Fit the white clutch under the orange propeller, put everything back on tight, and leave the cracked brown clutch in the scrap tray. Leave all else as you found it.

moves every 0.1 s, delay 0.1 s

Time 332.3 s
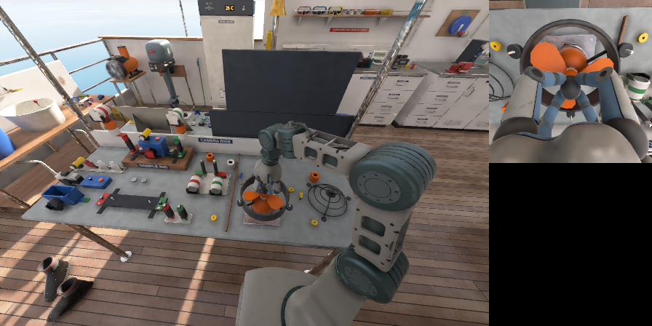C545 R523643353499600501436499577029t500476655i524500656m500524657r476500656e565558298 E509545

hold
hold
R500506500
R500501500
R500499500
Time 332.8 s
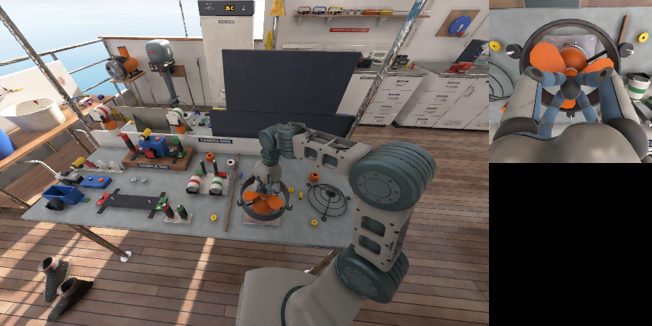C545 R522643353499600501436499577029t500476655i524500656m500524657r476500656e565558298 E509545

R500498500
R500497500
hold
hold
R500500500
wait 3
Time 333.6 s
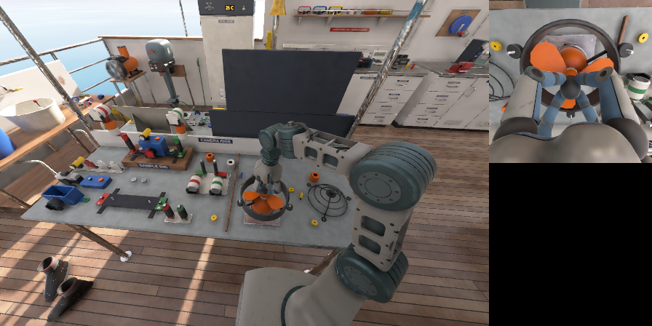C545 R523643353499600500436499577029t500476655i524500656m500524657r476500656e565557297 E509545

R500499500t500517492i474500486m500473485r527500485
R500498500t500503499i495500498m500495498r505500498
R500497500t500498500i502500500m500502500r498500500
Rt500497500i503500500m500503500r497500500
Rt500494500i506500500m500507500r494500500
Rt500492501i507500500m500508500r492500500
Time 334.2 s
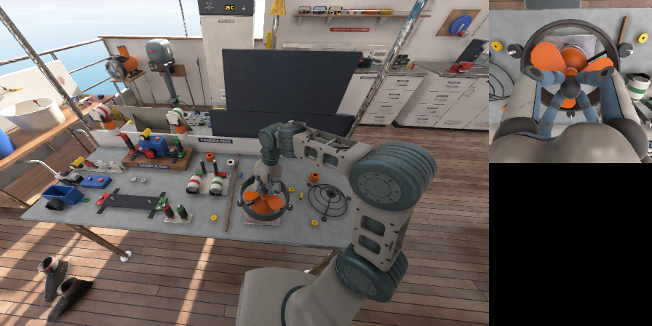C545 R523642353500600500436500577036t500473656i527500657m500527657r473500657e565557297 E509545

Rt500495501m500506500r494500500
hold
hold
hold
R500498500t500499500
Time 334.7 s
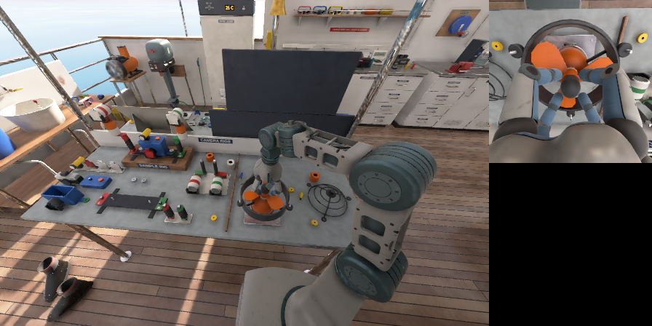C545 R523642353500600500436500577049t500466657i534500657m500535657r466500657e565557297 E509545

R500493499
R500485499
R500476500
R500475501
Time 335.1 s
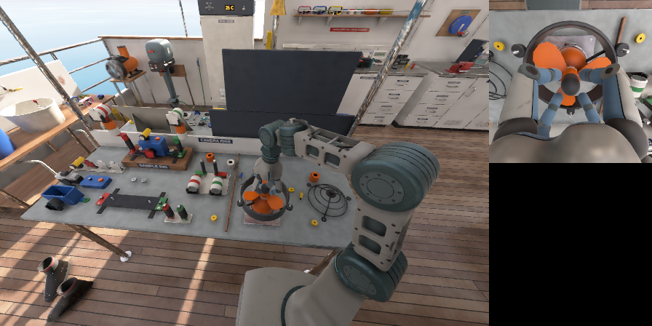C545 R523639353500600500436500577050t500465657i534500657m500535657r466500657e565557296 E509545

R500485500
hold
R500500500
hold
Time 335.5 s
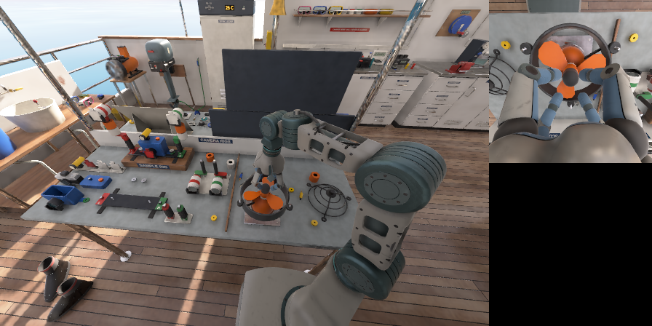C545 R523632353500600500436500577050t500465657i534500657m500535657r466500657e566556296 E509545

hold
R505495501500494500500t500503500i498500500m500497500r502500500
R513490502500487500500t500504500i497500500m500496500r504500500
R529492505500483500500t500504500m500496500
R545499508500482500500t500504500i497500500m500496500r504500500
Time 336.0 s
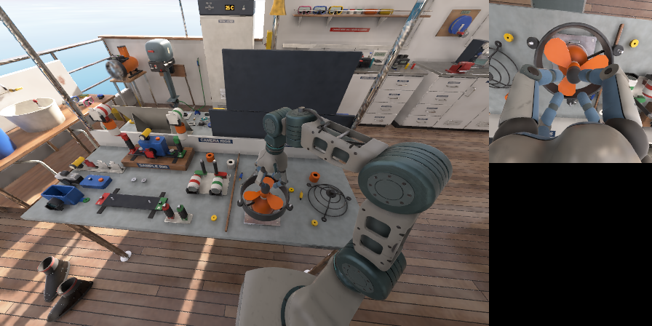C545 R526629353500600500427500568045t500468657i532500657m500532657r468500657e567556295 E509545

R557506511500482500500t500504500i497500500m500496500r503500500
R563510512500483499500i497500500r504500500
R565513511500484499500i497500500m500498500
R565515511500485499500t500505498i493500497m500492497r507500497
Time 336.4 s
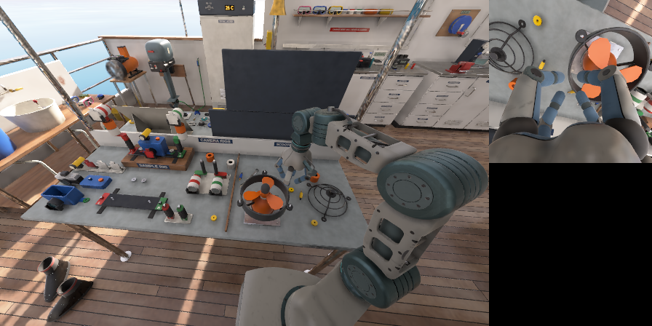C545 R551632358500600500412500548036t500473657i529500657m500528657r472500657e575555292 E509545

R565517511500485500500t500500501i498500501m500499501r500500501
R563518512500485500500t500505499i493500498m500492497r507500498
R563519512501485499500t500498501i502500502m500503501r498500502e519511509
R562521512501484499500
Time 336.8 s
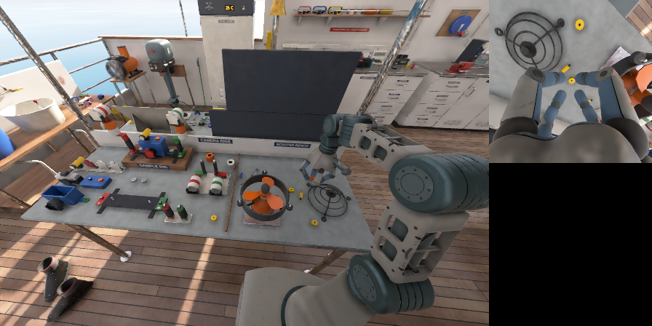C545 R578640363499600499404499527027t500476657i524500656m500522656r477500656e582557293 E509545

R558524510501483499500
R551525510501482499500
R535524507500483499500
R520521504500485499500r499500500
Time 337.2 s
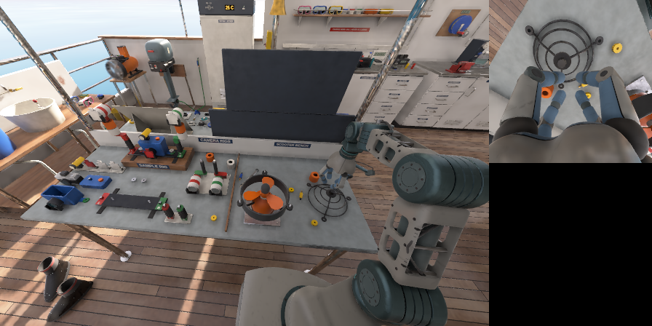C545 R601650367500600500400500502034t500473657i527500658m500527657r474500658e591562298 E509545

R507512503501491499500
R501504501
hold
hold
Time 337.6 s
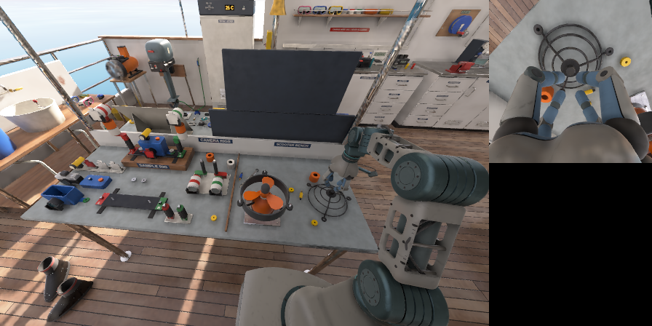C545 R605654368500600500400500491034t500473657i527500658m500527657r473500658e593565301 E509545

R500500500500500500500
hold
R502504498
R506512496500501500500
R508519494500502500500
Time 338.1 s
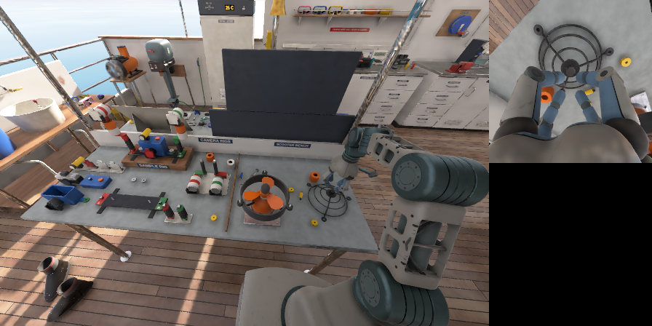C545 R605655368500600500400500491034t500473657i527500658m500527657r473500658e593565301 E509545

R507524495
R503523498
R500519499
R500512499
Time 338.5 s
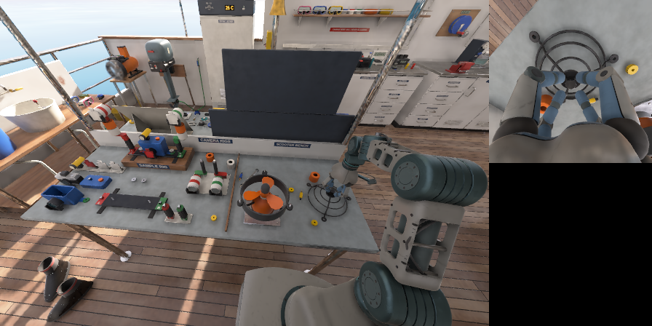C545 R608664366500600500400500493034t500473657i527500658m500527657r473500658e595567303 E509545

hold
R500501500
hold
hold
hold
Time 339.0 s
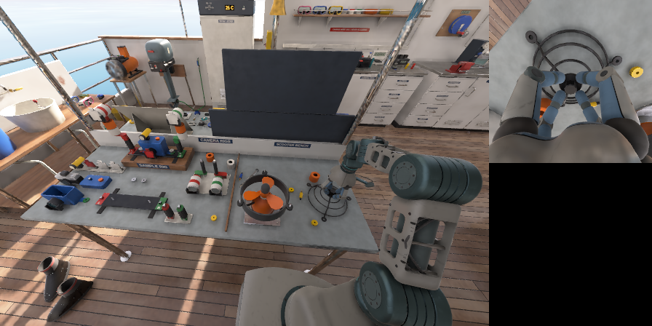C545 R608667366500600500400500493034t500473657i527500658m500527657r473500658e595568304 E509545

Rt500506500i494500500m500495500r506500500
Rt500512500i488500500m500489500r512500500
Rt500512500i488500500m500489500r512500500
Rt500502499i498500499m500499499r502500499
Rt500506495i490500493m500490494r510500493
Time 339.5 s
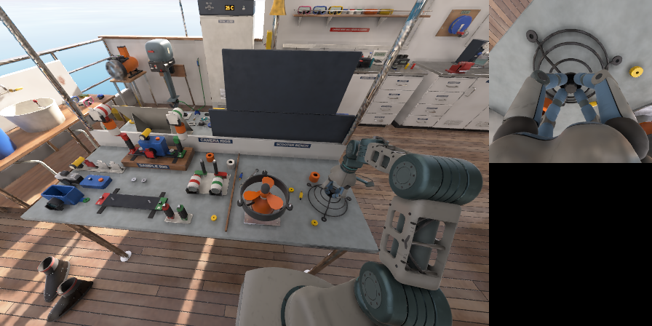C545 R608666366500600500400500493025t500479660i522500660m500523659r478500660e595567304 E509545

Rt500511492i482500488m500482489r519500488
Rt500515491i477500486m500477487r523500486
Rt500515492i477500487r523500487
hold
hold
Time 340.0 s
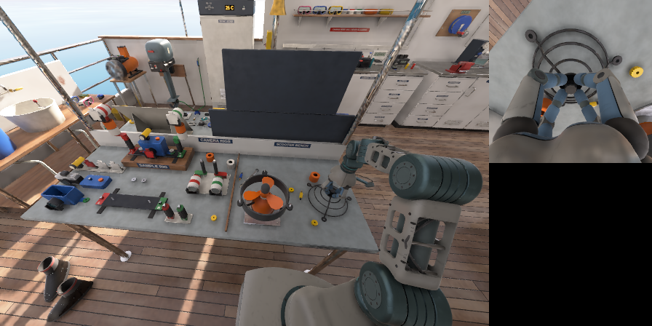C545 R608667366500600500400500493026t500478657i522500658m500523658r477500658e595568303 E509545

hold
hold
R500500501
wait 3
R500490500
R500479500
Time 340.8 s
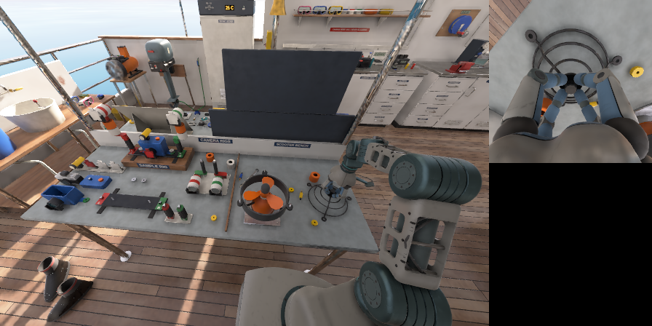C545 R608667366500600500400500493026t500478657i522500658m500523658r477500658e595568304 E509545

R500474500
R500474500
R500476500
R499476500500501500500
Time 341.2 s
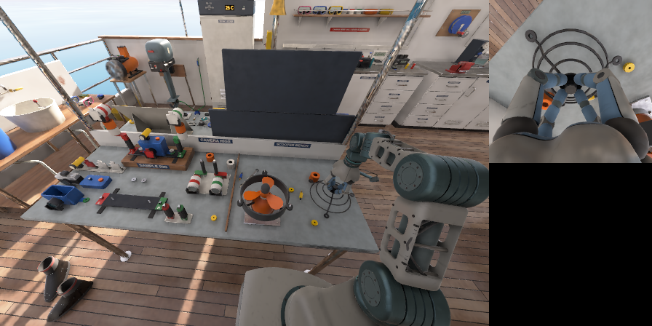C545 R608657366500600500400500493026t500478657i522500658m500523658r477500658e594565301 E509545

R497472500500503500500
R492468499500506500500
R481462497500509500500
R469458496499511500500
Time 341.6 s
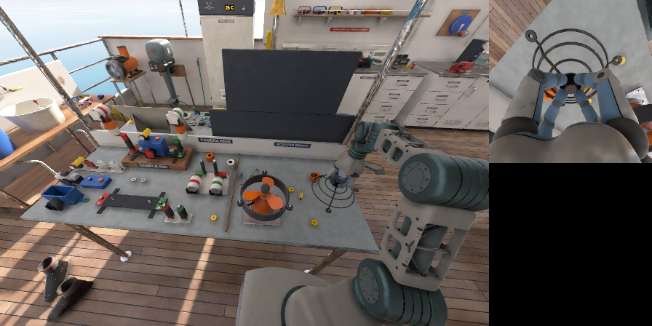C545 R606646366500600500400500497026t500478657i522500658m500523658r477500658e592562297 E509545

R459459494499511500500
R453464494500510501500
R450468493500509501500
R449471492499508500500
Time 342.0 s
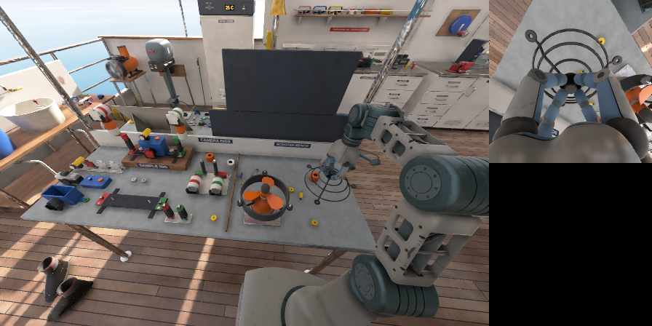C545 R590629364500600501401500513026t500478657i522500658m500523658r477500658e586557291 E509545

R446475492499508500500
R444478492499508501500e489499498
R444483491500509501500e489499501
R444487491500509500500e487499504
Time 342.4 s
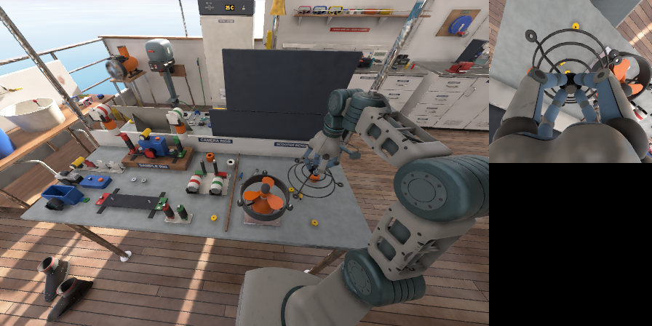C545 R568617360500600500403500525026t500478657i522500658m500523658r477500658e580555289 E509545

R442492492500509500500
R441495492500509500500
R442497492499510500500
R444499492499512500500
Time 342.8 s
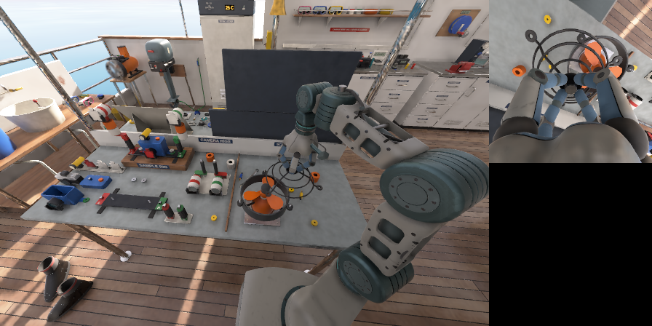C545 R543614356500600500408500539026t500478657i522500658m500523658r477500658e573554290 E509545

R454505494500513501500
R468512495500513501500
R484518497500509501500
R495523500
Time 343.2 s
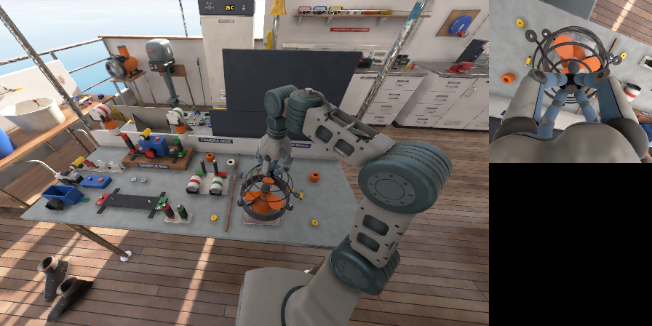C545 R524616353501600500416501555026t500478657i522500658m500523658r477500658e566555295 E509545

R501521501
R502516500
R501509500
R500503500
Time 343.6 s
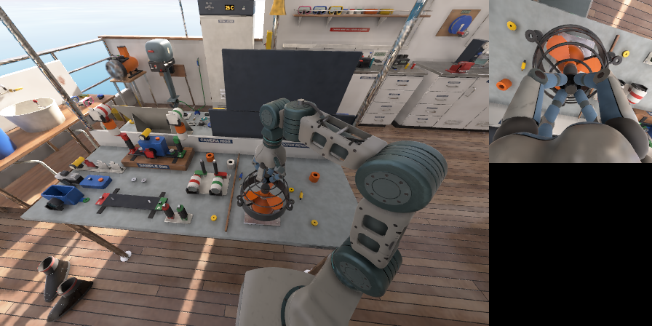C545 R522624353500600500418500557026t500478657i522500658m500523658r477500658e566556295 E509545

hold
hold
R500500500
R499501500
R499502500
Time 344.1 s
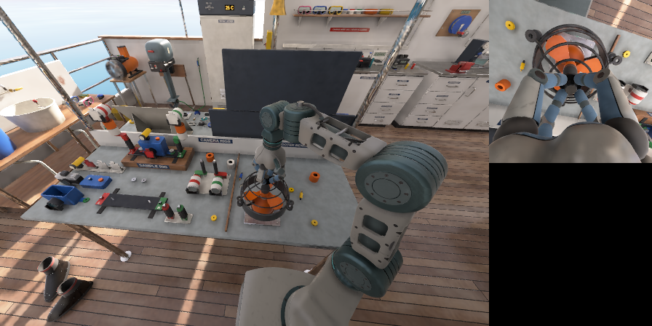C545 R522625353500600500418500557026t500478657i522500658m500523658r477500658e566556295 E509545

R500503500
R500504500
R500504499
R500505500
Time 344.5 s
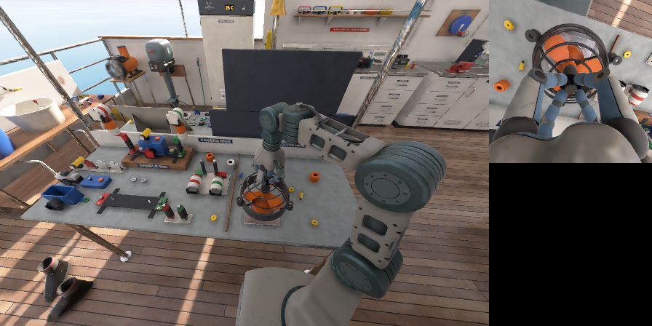C545 R522627353500600500418500557026t500478657i522500658m500523658r477500658e566556296 E509545

R501505500
R500504500
hold
hold
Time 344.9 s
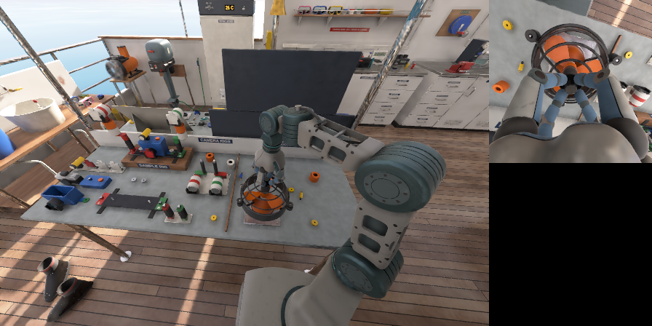C545 R522629353500600500418500557026t500478657i522500658m500523658r477500658e566556296 E509545

hold
R499502500
R499505500500501500500
R499506500
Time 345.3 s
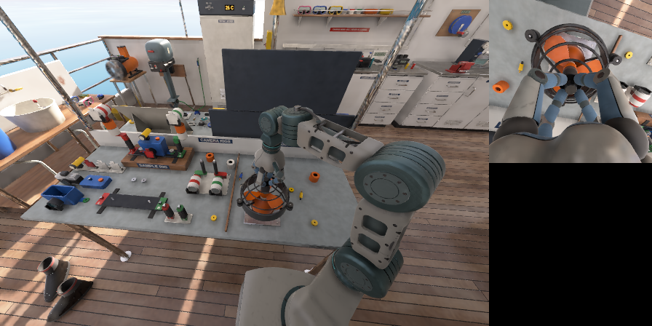C545 R522629353500600500418500557026t500478657i522500658m500523658r477500658e566556296 E509545

R500505500
R500503500
hold
hold
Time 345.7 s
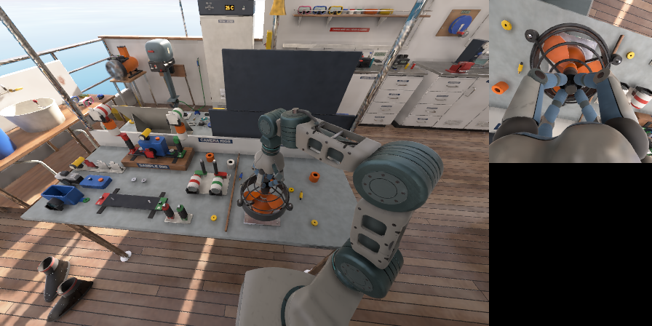C545 R522631353500600500418500558026t500478657i522500658m500523658r477500658e565556296 E509545

Rt500513494i479500489m500480489r521500489
Rt500506497i489500494m500489494r511500494
Rt500498500i500500499m500500499r500500499
R499499500t500495501i505500500m500503500r496500500
R500495500t500494501m500504500r495500500
R500491500
R500484500t500499500r498500500
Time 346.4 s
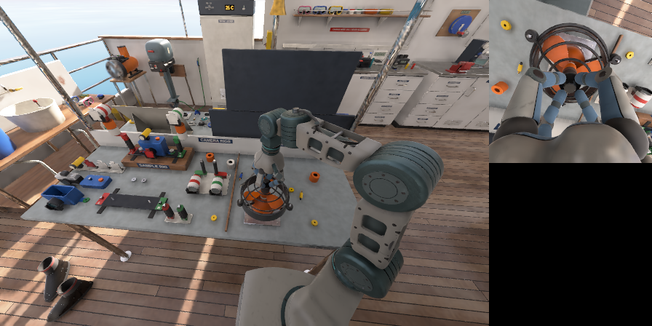C545 R522630353500600500418500558032t500474658i526500657m500525657r475500657e566556296 E509545

R500480500
R500486500
R500495500
hold
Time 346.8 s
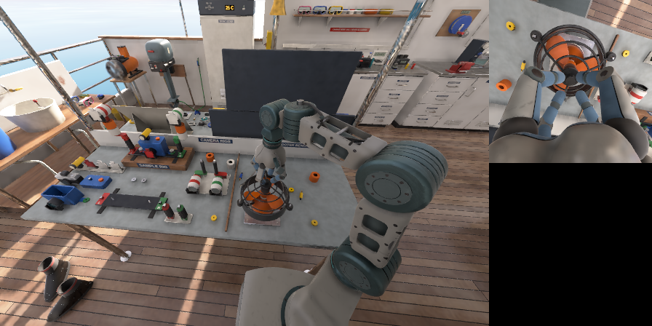C545 R522624353500600500418500558036t500473658i527500658m500527657r473500657e566555295 E509545

hold
R509496506500504500500t500498500i502500500m500502500r498500500
R520493514500508500500
R534497526500509500500t500498500
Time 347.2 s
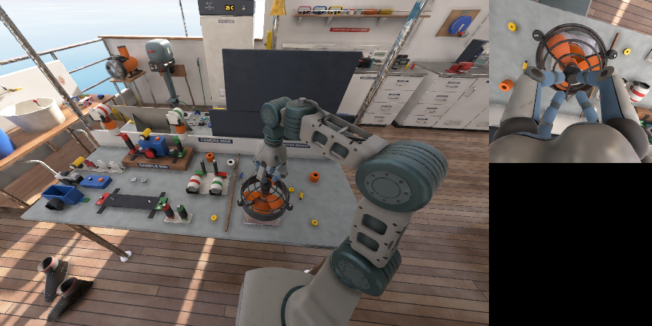C545 R525622355500600500421500561037t500472658i528500658m500528657r472500657e566555296 E509545

R544505534500509500500
R548520537500508500500
R547533536501508500500
R543543533501507500500
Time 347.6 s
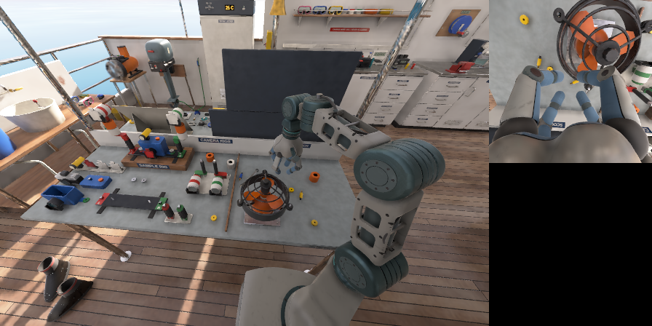C545 R543627369500600499429500570040t500471658i529500658m500529657r471500657e569557301 E509545

R539550530501507500500
R534555527501507500500
R530558523501507499500
R523557518501506499500
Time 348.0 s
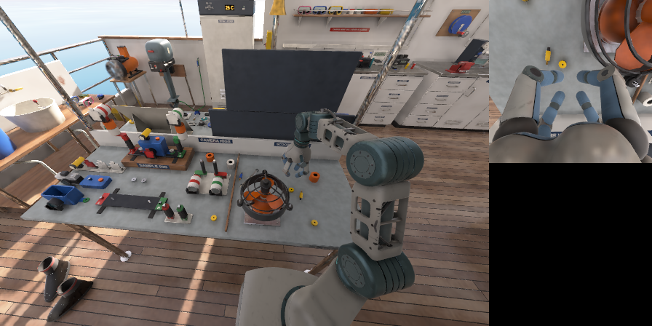C545 R558649381499600499437500578040t500471658i529500658m500529657r471500657e572563312 E509545

R516553513501505500500
R508541507501504500500
R502527502501503500500
R499513500
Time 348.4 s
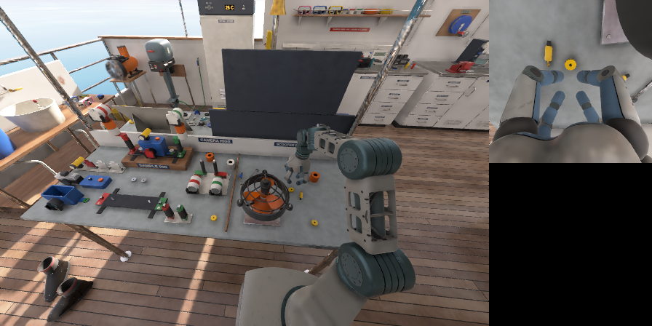C545 R564668386499600499443500582040t500471658i529500658m500529657r471500657e574570321 E509545

hold
hold
hold
R499490493
R498482487
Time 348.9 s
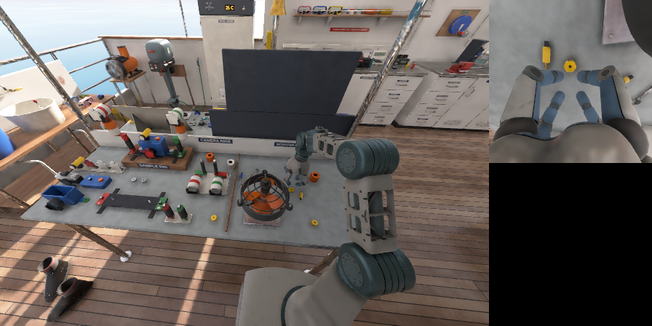C545 R564670386499600500443499582040t500471658i529500658m500529657r471500657e574571322 E509545

R498484484e503492483
R498495485
R499513491
R500529497
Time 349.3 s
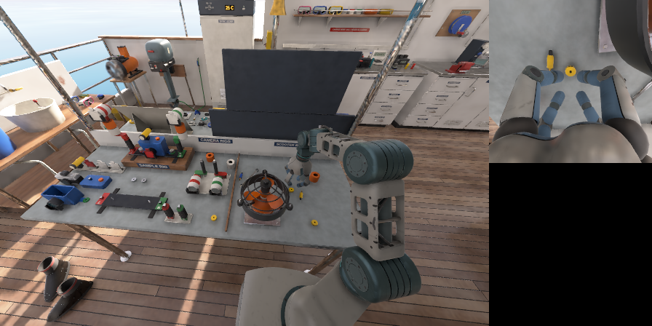C545 R564665380499600500443499582040t500471658i529500658m500529657r471500657e575568316 E509545

R500535500
R500531501
R500523500
R500517500
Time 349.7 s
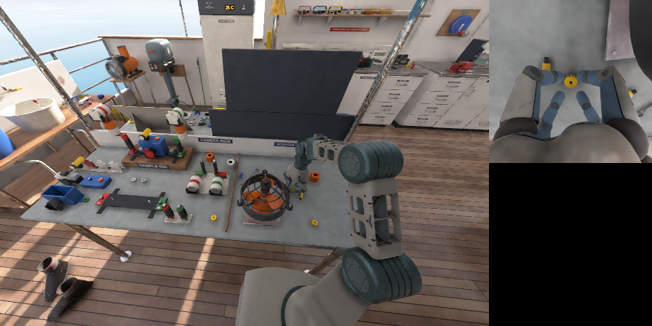C545 R564678379499600500443500582040t500471658i529500658m500529657r471500657e574572320 E509545

R500509500
R500503500500500499500
hold
hold
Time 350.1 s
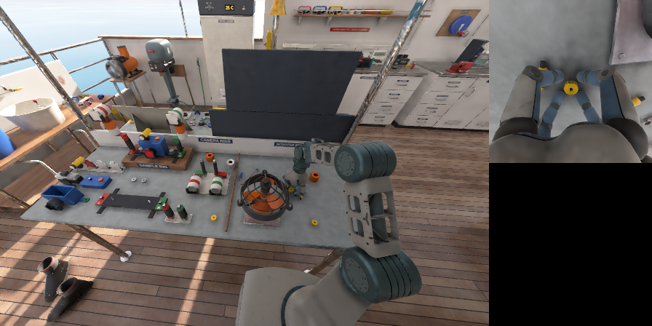C545 R564682379500600500443500582040t500471658i529500658m500529657r471500657e573574322 E509545

Rt500506500i494500500m500495500r506500500
Rt500512500i488500500m500489500r512500500
Rt500513500i488500500m500489500r512500500
Rt500506500i494500500m500489500r510500500
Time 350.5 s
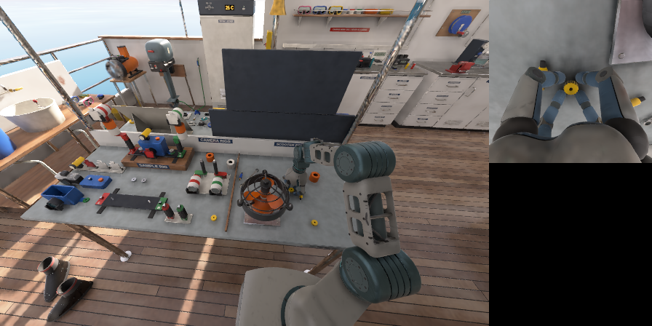C545 R564682379500600500443500582030t500476658i524500658m500525657r476500658e573574322 E509545

Rt500502498i497500498m500497498r503500498
Rt500506496i490500495m500492495r509500495
Rt500510495i485500492m500486492r514500492
Rt500510495i484500492m500485492r515500492
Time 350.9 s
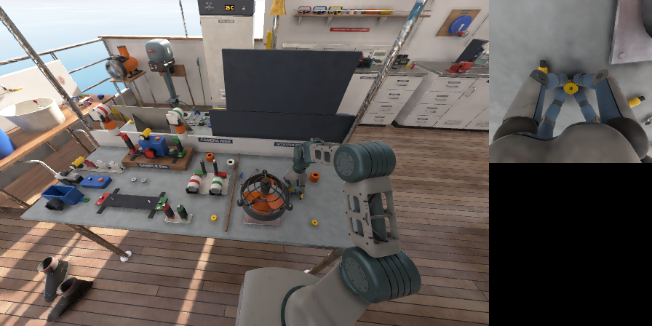C545 R564682379500600500443500582022t500481657i520500658m500522658r480500658e573574322 E509545

hold
hold
R500487500
R500472500500498500500
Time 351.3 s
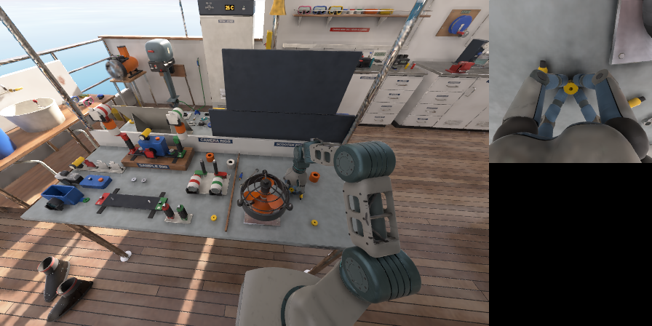C545 R564682379500600500443500582021t500481657i520500657m500521657r480500657e573574322 E509545

R499455499500493500500
R496444500500484500500
R483441502500467500500
R468443503499452500500
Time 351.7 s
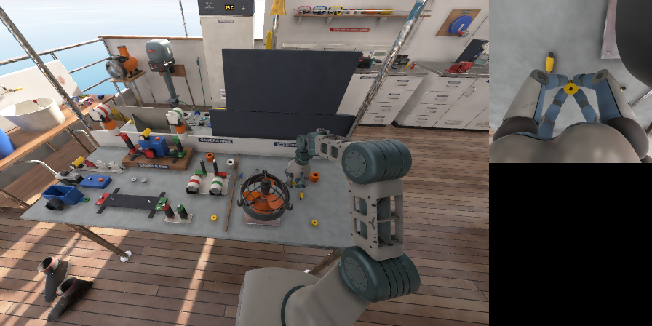C545 R563665379500600501434499575021t500481657i520500657m500521657r480500657e574567315 E509545

R454449504499446500500e484495496
R447456504499446500500
R445467504500447500500
R445478505500447500500
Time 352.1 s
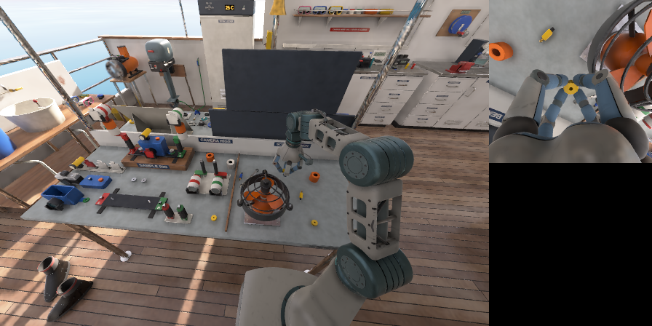C545 R546643381500600500401500512021t500481657i520500657m500521657r480500657e568564313 E509545

R455490503500451499500
R468498502500457500500
R482505502500466500500
R492509501500475500500
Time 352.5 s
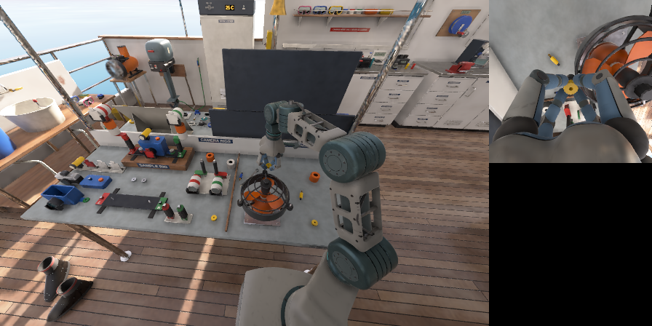C545 R527637382500600500417500445021t500481657i520500657m500521657r480500657e559565317 E509545

R497507500500487500500
hold
hold
R500503500
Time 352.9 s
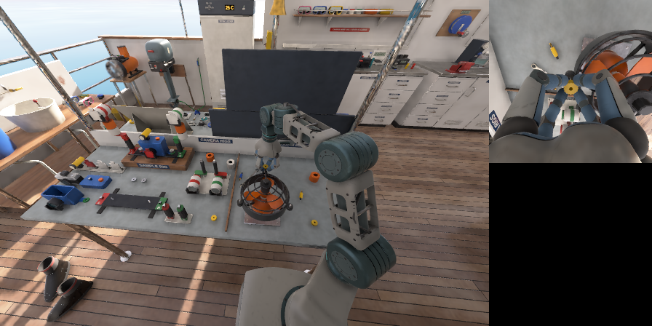C545 R525640382500600500432500427021t500481657i520500657m500521657r480500657e557566318 E509545

R500505500500500500500
R500507500
R500507500
R500506500
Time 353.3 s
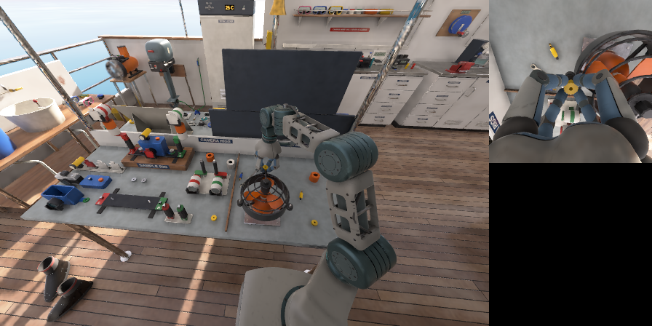C545 R525642382500600500432500427021t500481657i520500657m500521657r480500657e557566318 E509545

R500505500
R500506500
R500507500500502500500
R500506500500514500500
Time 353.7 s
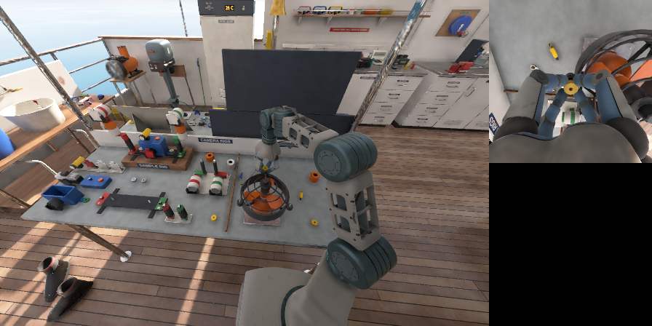C545 R525644382500600500432500427020t500481657i520500657m500521657r480500657e557566319 E509545

R500501499500525500500
R500500499500520500500e501503500
hold
hold
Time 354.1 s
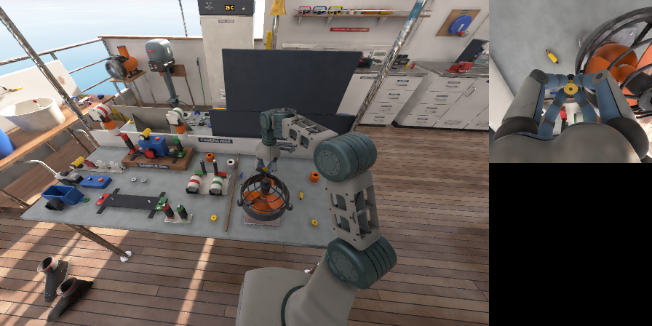C545 R525645382500600500416500446020t500481657i520500657m500521657r480500657e557567318 E509545

Rt500508496
Rt500506497i488500494m500489495r512500494
Rt500502499i496500498m500496498r504500498
Rt500499500i501500500m500501500r499500500
Rt500497500i503500500m500503500r497500500
Rt500497500i504500500m500504500r496500500
hold
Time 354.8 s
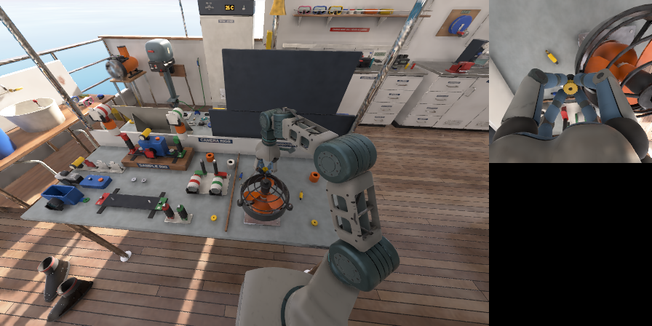C545 R525645382500600500416500447026t500478657i522500657m500523657r477500657e557567318 E509545

Rm500501500r499500500
Rt500499500m500499500
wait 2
R500499500
R500496500
R500493500t500499500i501500500
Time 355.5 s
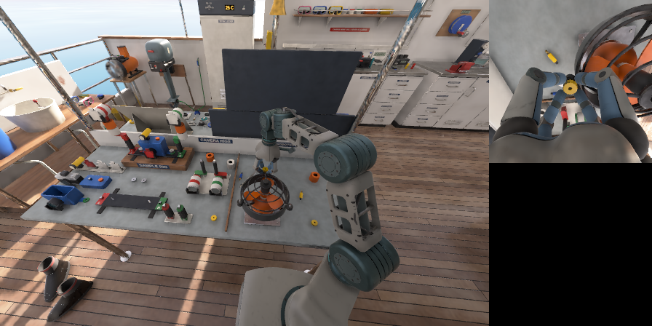C545 R525645382500600500416500446029t500476657i524500657m500524657r476500657e557567318 E509545

R500488500m500501500r499500500
R500484500
R500488500t500499500
hold
